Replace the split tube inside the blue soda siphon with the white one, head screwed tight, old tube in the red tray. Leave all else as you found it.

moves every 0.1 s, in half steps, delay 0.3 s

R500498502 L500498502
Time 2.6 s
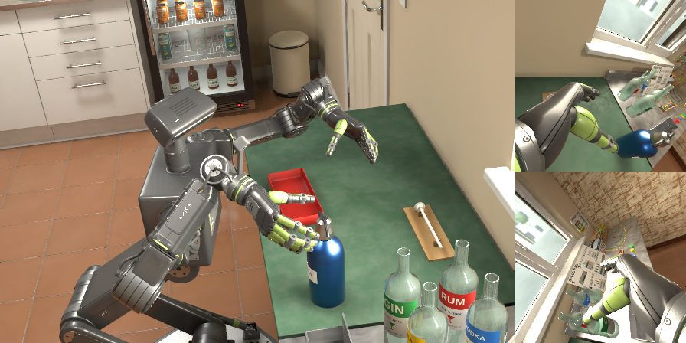C532 R509709543595532500497510401096t515488623i521606624m504606625r487607622l472604602e416740536 L543743657487552416401486507096t515512623i521394624m504394625r487393622l472396602e507767753

hold
Ri501500500r500489501l500498501
R498498504i502500500m501500500r500458494l502476507
Ri502500500m502500500r502437467l506446496
Rm502500500r503450448l507439468
Rr502477457l505462455
Rl501489465
Rl500500486
Rr500500498l500501494
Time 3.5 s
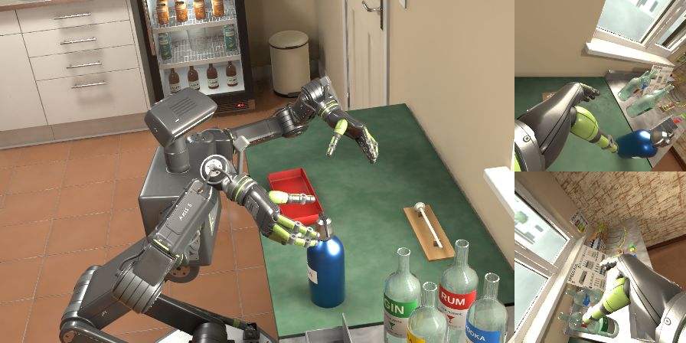C532 R509709543595532500497510401096t515488623i523605624m506606625r489543590l477549597e416740536 L543743657487552416401486507096t515512623i521394624m504394625r487393622l472396602e507767753

R500492502r500500498 L498496504
R500484502r500500498e500486500 L498486504e500488502
R498472504r500500498e500476498 L498472502e500474500
R498460502e500464498 L500462502e500462500
R500452502e500456500 L500454502e500454500
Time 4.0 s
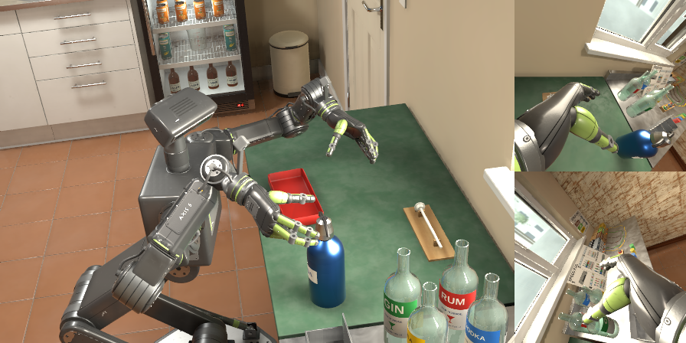C532 R509709543595532500497510401096t515488623i523606624m506606625r490539569l478539561e416739536 L543743657487552416401486507096t515512623i521394624m504394625r487393622l472396602e507767753

R500442502r500501499e498446504 L500444502e502448498
R498448504e498452502 L498448502e502454498
R498456504r500501499e500458500 L498456502e500460500
R498456502e500458500 L498456502e500458500
R498454502e500458500 L500456502e500458500
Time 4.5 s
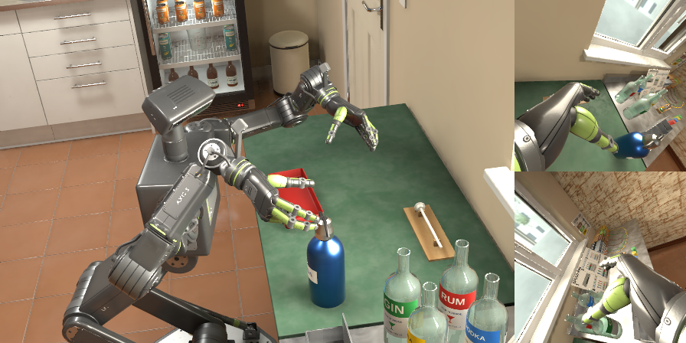C532 R509698543595532501497510401096t515488623i523606624m506606625r490539567l478539560e416728536 L543732657487552416401486507096t515512623i521394624m504394625r487393622l472396602e507756753

R498456502e500458500 L500456504e500458500
R498458504e500460500 L498458504e500460502
R498458504e500460500 L498460504e500462502
R498458504e500460500 L498460502e500460500
R498456502e500460500 L498458502e500460500
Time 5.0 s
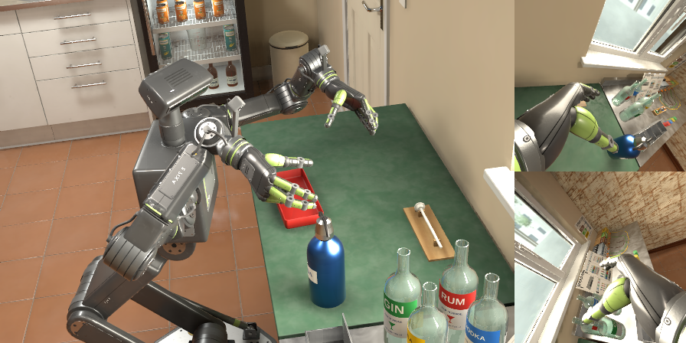C532 R509686543595533500497510401096t515488623i523606624m506606625r490540566l478539560e416716536 L543720657487552416401486507096t515512623i521394624m504394625r487393622l472396602e507745753

R498456502e500460500 L498458502e500460500
R498458504e500460500 L498458502e500460500
R498466504e502468498 L498466502e498464502
R498478502e503480494 L498478504e498476504
R498488502 L498490504
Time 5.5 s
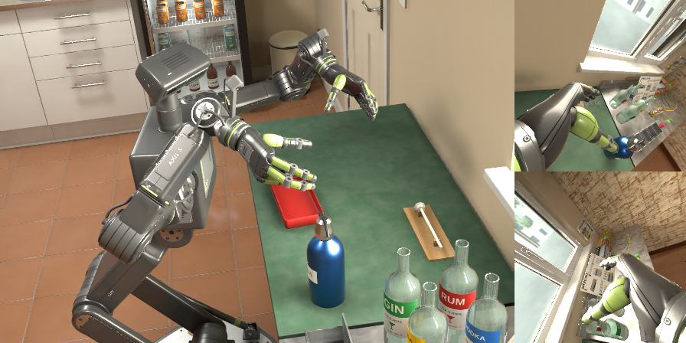C532 R509675543595533500497510401096t515488623i523606624m506606625r490540566l478539560e416705536 L543709657487552416401486507096t515512623i521394624m504394625r487393622l472396602e507733753

hold
hold
hold
hold
B500499501
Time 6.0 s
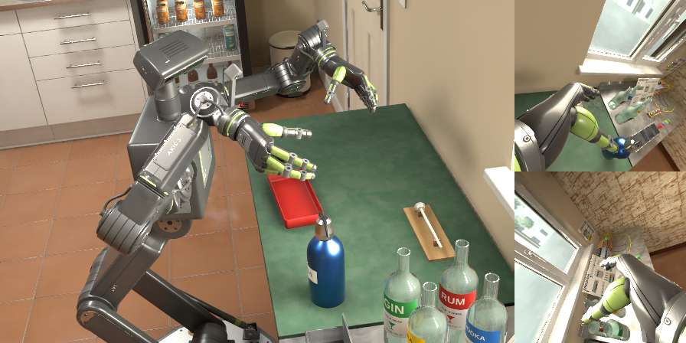C532 R509670543595533500497510401096t515488623i523606624m506606625r490540566l478539560e416701536 L543704657487552416401485507096t515512623i521394624m504394625r487393622l472396602e507728753

B498491503
B496479508
B494466514
B493456518
B492451520
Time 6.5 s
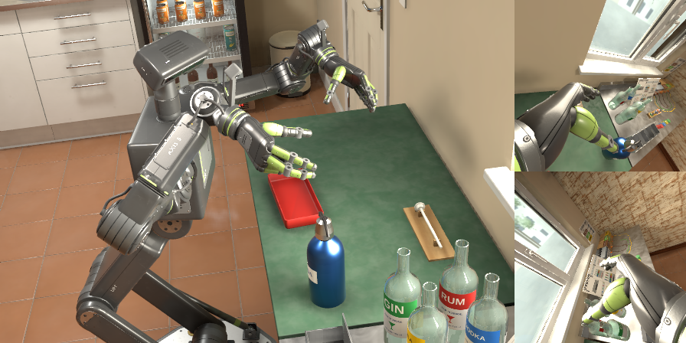C532 R510670543595533501497510400096t515488623i523606624m506606625r490540566l478539560e416700534 L543704657487552415401485506096t515512623i521394624m504394625r487393622l472396602e506728752

B492452519
B492457517
B494467514
B497480509
hold
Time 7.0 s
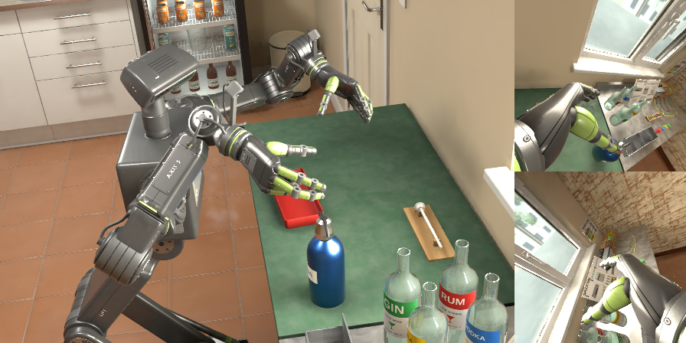C532 R511670524594532507504510401096t515488623i523606624m506606625r490540566l478539560e419700512 L537704640492552415401486500096t515512623i521394624m504394625r487393622l472396602e495728735

hold
hold
hold
hold
hold
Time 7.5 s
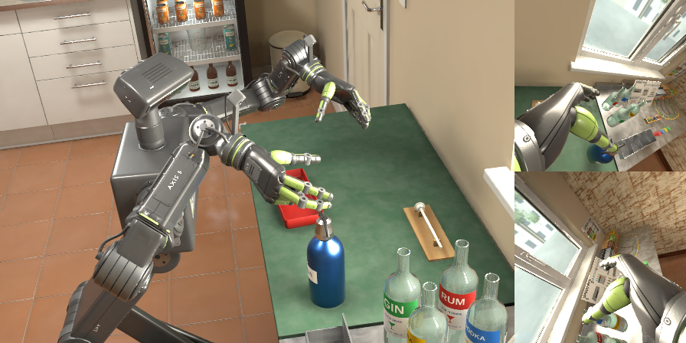C532 R513670519594533510507510401096t515488623i523606624m506606625r490540566l478539560e421699503 L536704636495552415401486497096t515512623i521394624m504394625r487393622l472396602e490728728

hold
hold
hold
hold
R494502505496496500500t500508501i500489501m500492500 L496508498498502500500
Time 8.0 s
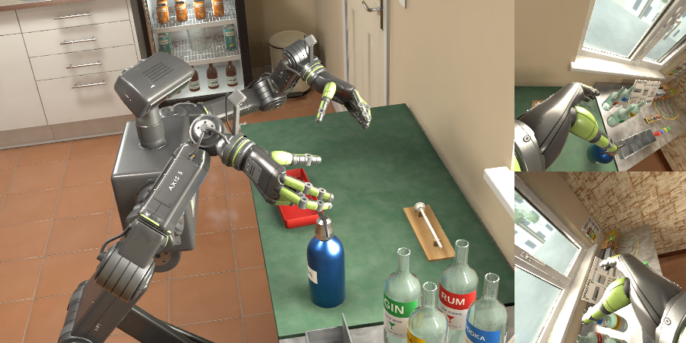C532 R513670518594532510507510401096t515488623i523606624m506606625r490540566l478539560e421700502 L536704635495552415401485497096t515512623i521394624m504394625r487393622l472396602e491728727

R493510507492488501500t500512501i500485501m500488500 L494518495496502498500
R489518511486480503500t500513501i501487500m500488500 L491534493494504497500
R485526515480472504500t500512500i501490500m500488500 L489548489492506497500
R482532524472464504500t500506500i500495500m500494500 L487564487488508497500
R480538528468460507500t500505500i500496500m500495500 L485574485486508497500
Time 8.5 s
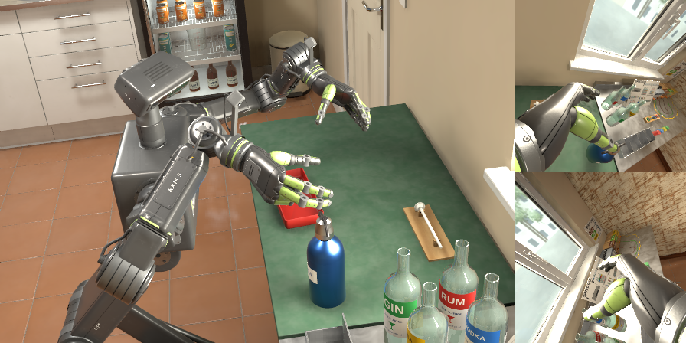C532 R513671519594533512511507401087t515495624i523595626m506599625r490540566l478539560e421703501 L536706635494551414401486498096t515512623i521394624m504394625r487393622l472396602e490730728

R482540528468458507500t500504500m500499500 L482578483486508497500
R483540530468456507500t500513500i500494500m500494499r500500498l501500498 L484578483486510495500
R483540530468456507500t500504500i500498500m500497500r500500499l501500499 L484578483486510495500
R485540531468456507500t500498500i500501500 L484578483486508497500
R487540531468456507500r500500501l500500501 L484576483488508497500
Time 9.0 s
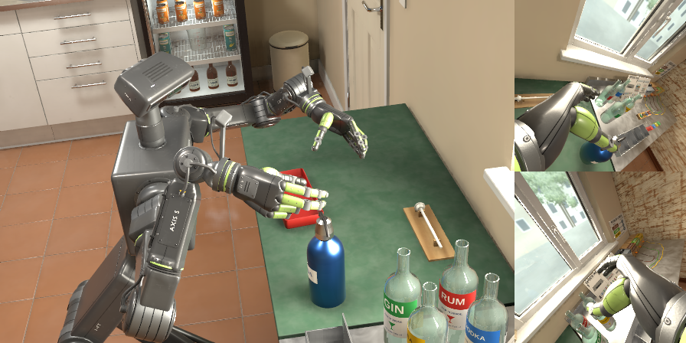C532 R508681525584544533543485411065t515507624i524585625m506588625r490540566l478539560e430727498 L532724630490541410401489506096t515512623i521394624m504394625r487393622l472396602e485747732

R487540533466456507500 L484576483488510495500
R487542537466456507500 L484578483486510495500
R488544541468456507500 L484576483486508497500
R490544541468456507500 L487568485488508497500
R492544543468456507500 L489556489490506497500
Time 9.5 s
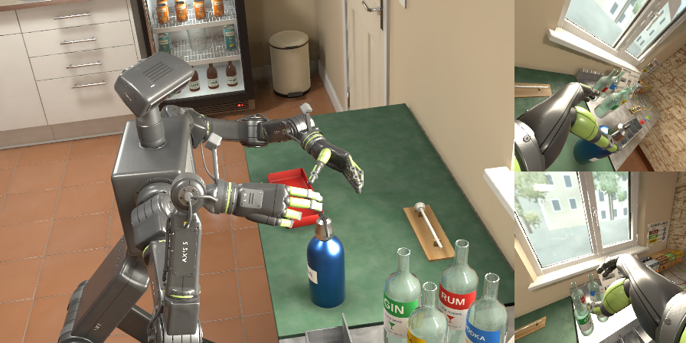C532 R504694534563561548575466444061t515509624i524585625m506585625r490540566l479539560e439744501 L528745625482531406402495517096t515512623i521394624m504394625r487393622l472396602e476764732

R494544545468456507500 L491540493492504499500
R494544547468456507500 L494524495494502499500
R496544551468456507500 L496510498
R501544552468456507500e489480491
R505544558468456507500e487464487
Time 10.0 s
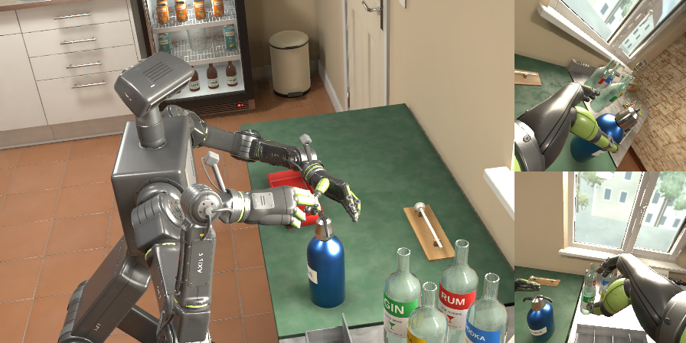C532 R501708545538579547592461491062t515508624i524585625m506585625r490540566l479539560e442750503 L525762621477521405403499523096t515512623i521394624m504394625r487393622l472396602e469774731

R507544560470458507500 L498498502
R508532549476468504500e479440484
R507522538484478503500e471434485
R507520530488484503500e506470497
R509518529490484501500e558520515
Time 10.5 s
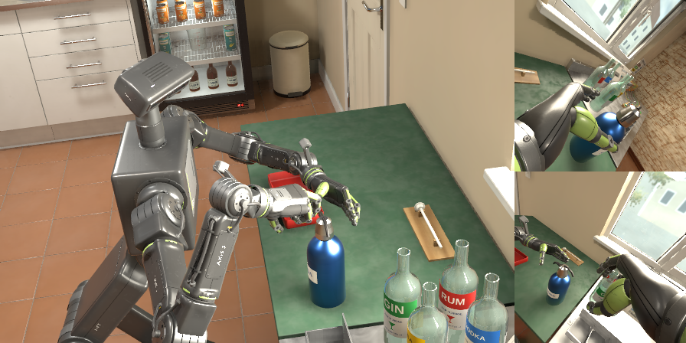C532 R501721559515593532587472540062t515508624i524585625m506585625r490540566l479539560e439742501 L525764620477520405403500524096t515512623i521394624m504394625r487393622l472396602e468775731

R516520541486480501500e589536526
R530532564480472504500e610526541
R542540585474466504500e625516557
R552540594476468504500
R558534591480474504500
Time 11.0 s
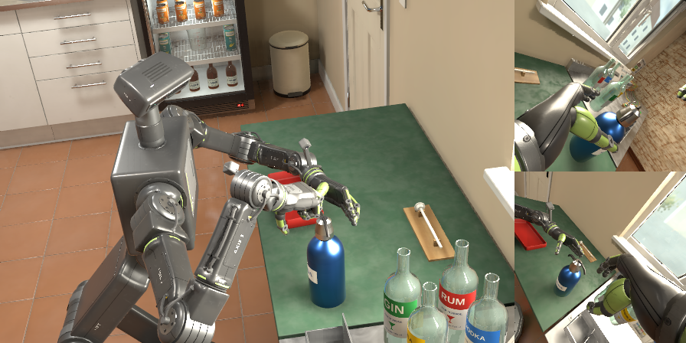C532 R504728568508598521578481559062t515508624i524585625m506585625r490540566l479539560e447738502 L525764620477520405403500524096t515512623i521394624m504394625r487393622l472396602e468775730

R555526581486482501500
R546518564492490501500
R534510543496494500500
R522504524
R509500509
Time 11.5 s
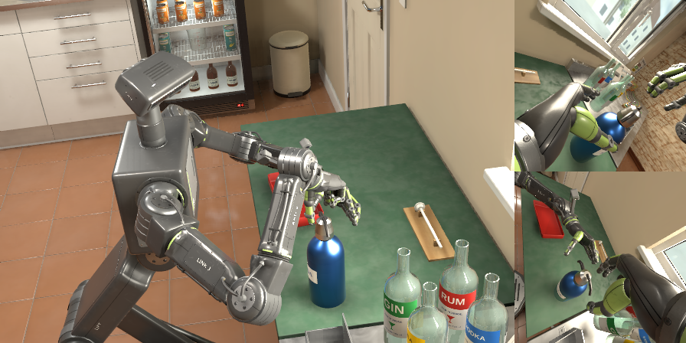C532 R519738590500600502560499580062t515508624i524585625m506585625r490540566l479539560e478741521 L525764620477520405403500524096t515512623i521394624m504394625r487393622l472396602e468775731

R500498502
hold
hold
hold
hold
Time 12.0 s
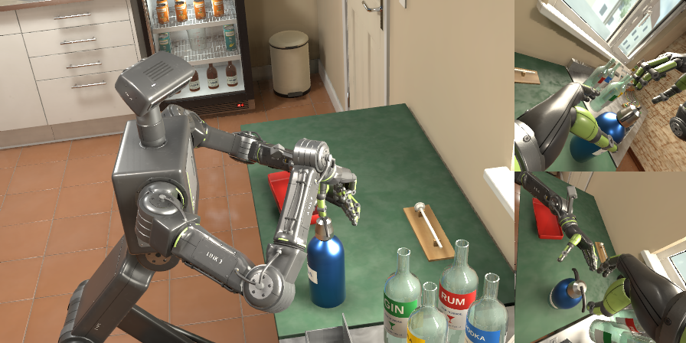C532 R524740597500600500558501582062t515508624i524585625m506585625r490540566l479539560e484741527 L525764620477520405403500524096t515512623i521394624m504394625r487393622l472396602e468775731

L496496500
R496496500 L494496501500502500500
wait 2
L495500484
R496502502 L491502465
R494504503 L487504443
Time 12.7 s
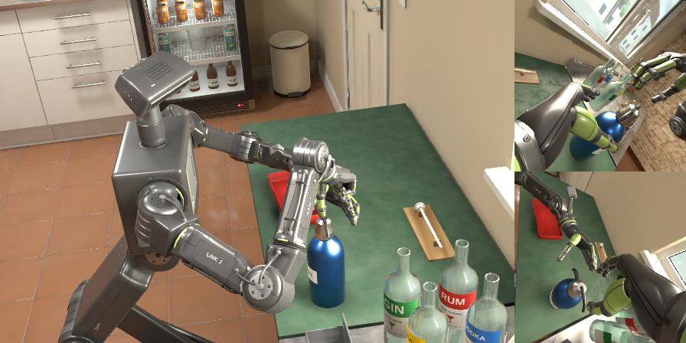C532 R524740597500600500558500581062t515508624i524585625m506585625r490540566l479539560e484741527 L525763620476520405403500524096t515512623i521394624m504394625r487393622l472396602e468774731

R492506503 L484508431
R490508503 L482512433502498500500
R490508503500502500500 L483514443
R490508505 L486518455
R491508507 L489522467t500496501i500505501m500505500r500505500l500503502
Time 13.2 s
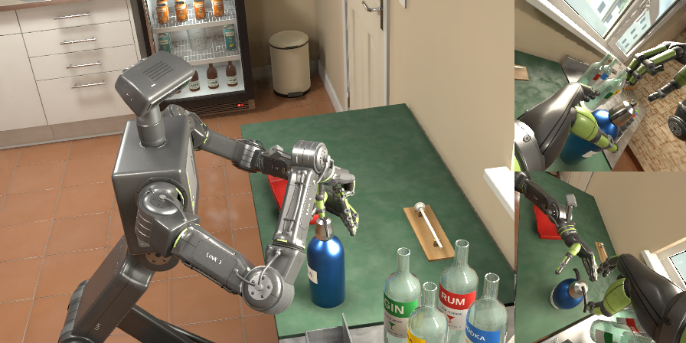C532 R523741597500600500558500581062t515508624i524585625m506585625r490540566l479539560e484742527 L522765609476520405403500525096t515512623i521394624m504394625r487393622l472396602e471779722

R492508505 L493520485
R492508505 L496514496i500507501m500505500r500505500l500503502
R490508505500502498500 L498508502t500493500i500505500m500505500r500505500l500504502
R490508505 L498502502i500505500m500505500r500505500
R492508505 L498500502t500495500i500504500m500505500r500505500l500503501
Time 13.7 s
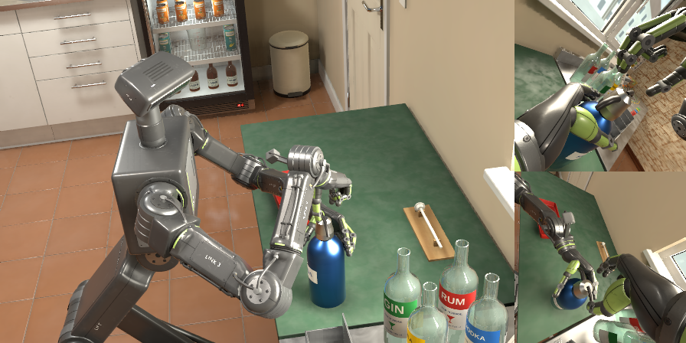C532 R521744598500600500559500581062t515508624i524585625m506585625r490540566l479539560e482743526 L519771598476521405403500524095t515509624i521399625m504398625r488397622l472398604e470786711

R492510505 Lt500494500i500505500m500505500r500505500
R492514505 L498500502t500494500i500505500m500505500r500505500
R494518503 Lt499499500i500504500m500505500r500500501l501509504
R496522502 L498500502i500505500m499500500l501515504
R496524502 L498502502i500505500m500499500l501511503
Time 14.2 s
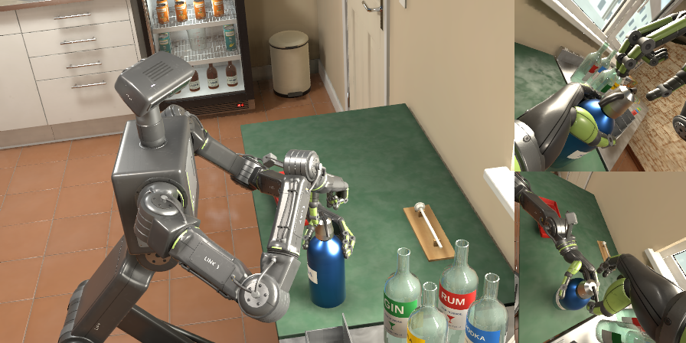C532 R520747599501600500559500580062t515508624i524585625m506585625r490540566l479539560e481745525 L519772598477521405403500524081t516502624i521407626m504405625r488404621l472403606e469786711

R498524502 L496504500i500504500m500499500r500499499l500504501
R498524502 L496508500i500505500r500498499
R496524502 L496514502i500505500
R498522502 L496520502t497495501i500500499r500501500l500504501
R500516500 L498524500t497478501i499508499m500505500r500503501l500505502
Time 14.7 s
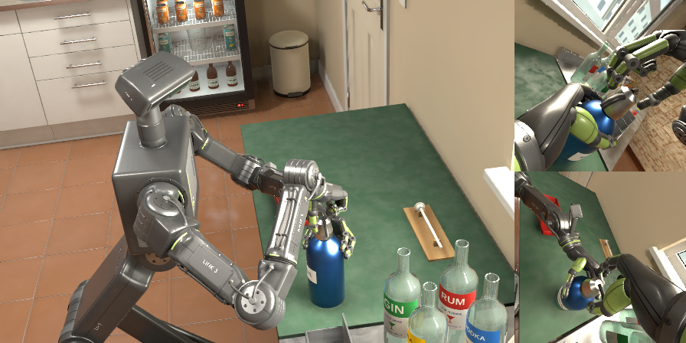C532 R519753599500600500560500580062t515508624i524585625m506585625r490540566l479539560e478749524 L520772598477521405403500524079t517504624i521414625m504406625r488403622l473409608e469786711

R498510500 L498526500t497459498i498519498m500510500r500505501l499506502
R498504502 L498522502t497445492i498527496m500514499r500507501l499507502
Lt498446492r500505500l499506502
Lr500505500l499507502
hold
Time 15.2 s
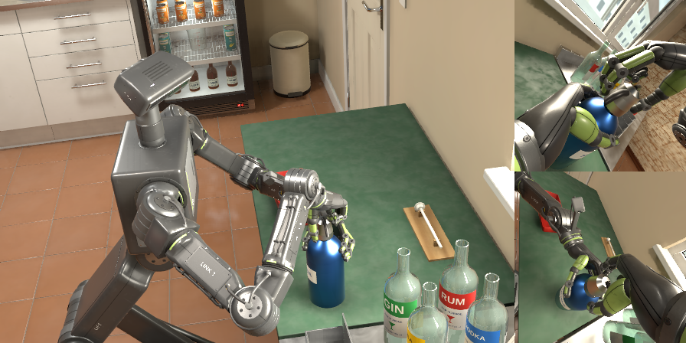C532 R519759599501600500560500580062t515508624i524585625m506585625r490540566l479539560e476751523 L519774598477520405403501524078t522503624i523414625m504407625r488405622l474407608e469786712

Lr500506500
hold
R502498500
L500520502503500506500
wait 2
R500498502500488500500t500505500i500495500m500495500 L500528500
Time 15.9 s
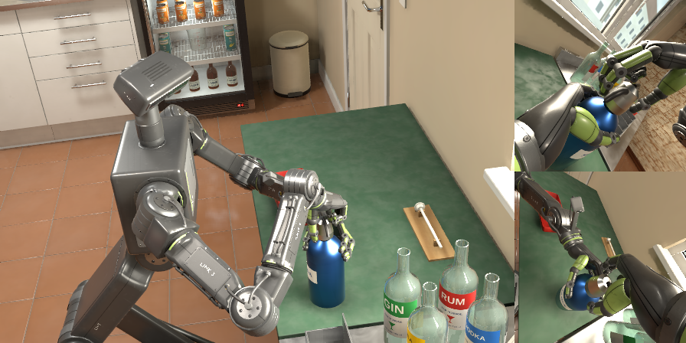C532 R519759599501600500560500580062t515508624i524585625m506585625r490540566l479539560e476751523 L519774598477520405403503524075t524501624i523414625m504407625r487405622l473408608e469786712

R500498502500476500500 L500536500
R500498502500480500500t500505500i500495500m500495500 L500540502
Rt500504500i500495500m500495500 L500542500
R502500500500496502500t500504500i500495500m500495500 L500542500
R502500500500494502500t500504500i500495500m500495500
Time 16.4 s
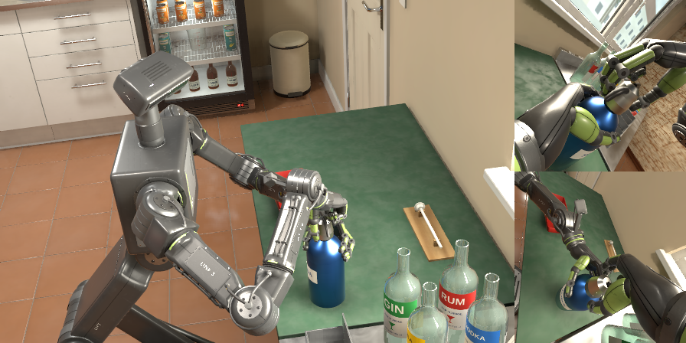C532 R519759599501600500552500585055t515512624i524581625m506581625r490540566l479539560e477752523 L519775598477519405403504524075t526500624i524414625m504407625r487405622l473408608e469786712

R504500500500492500500t500504500i500501500m500495500
R504500498500488500500t500504500i500501500m500499500
R502500498502478500500t500504500
R502500500502470500500t500505500
R500500500500468500500t500508499i500495500m500494499r500500499l500500499
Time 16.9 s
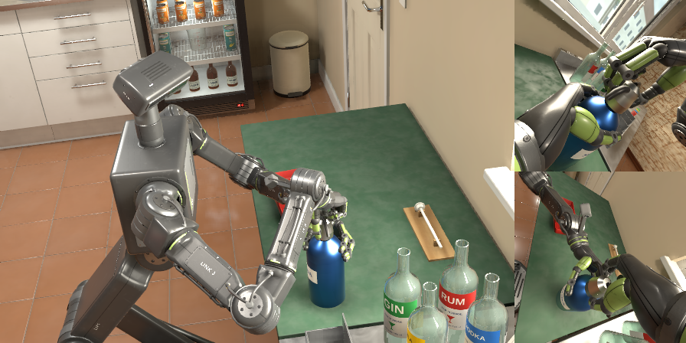C532 R519759599500600500546500589043t515517624i524576625m506575626r490540566l479539560e477752524 L519775598477519404403505524075t528500624i525413625m505407625r488406622l474408608e469786712

R498500500500466500500t502525493i500485498m500486496r500500497l500500498
R496500500500462502500t504540484i500477495m500480492l501500497
R494500501500462502500t502543481i501475494m500480491r500500497
R492500503500460500500t499543481i501475494m499479492r500500497l501501497
R492500503502458500500i502476495r500500497
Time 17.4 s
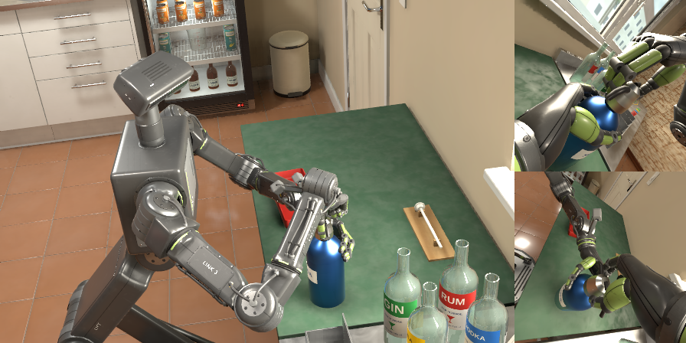C532 R520758599501600500523500597039t517521624i521579625m506572625r490540565l478539559e479752526 L519775598477519404403505524075t529500624i525413625m505407625r488406622l474408608e468786712

R494500501502456502500t497542481r500500497l500500498 Lt489450493r500507500
R494500501500454502500t496542481r500500497l500500498
R494500501500454502500
R494500501500454502500t495542481r500501497l500501498e518488517
R494500501500454502500e517474509
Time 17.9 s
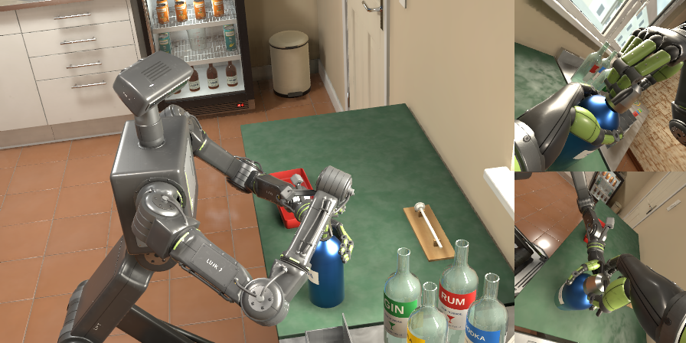C532 R520758599501600500494500600035t521523624i519576624m505571625r490540561l479540555e483752530 L519776597479519404402504522073t532499623i524413625m504409625r488407622l473408608e466788711

R496500498500456502500e515472507
R500502498502460500500i500479495m500478490r500501499l500501499e515474509
R502502498500464500500t508542481i499481495m500477490e513476509
R502502498500476500500
Rr499501499
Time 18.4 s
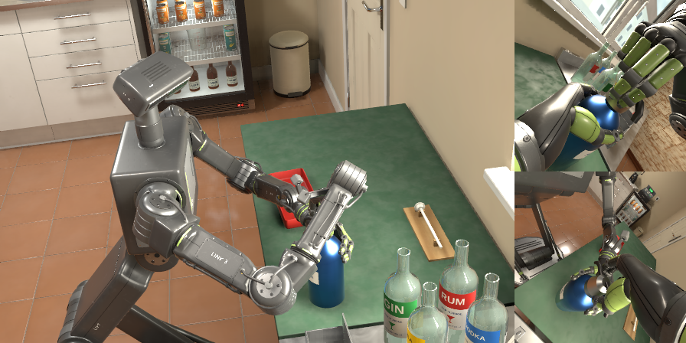C532 R519758599500600500459500591035t510523624i523573625m505572625r490541557l478541552e487747533 L519776597479519404403504522073t533499623i524413625m504409625r488407621l473409608e467788711

Rt509542481
hold
R502500500500500500500t510543481r500501500
hold
hold
Rt511543481i498480495 L502534504
